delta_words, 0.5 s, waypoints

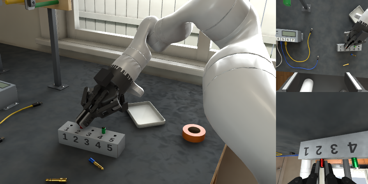R -116 359 612, -56 55 -62, 74 0 -67, 8. L -273 94 651, 0 100 0, 93 0 -37, 85. Camera 423, 1 42 91, 100 -4 0

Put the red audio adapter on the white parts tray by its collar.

R up 26 close 8
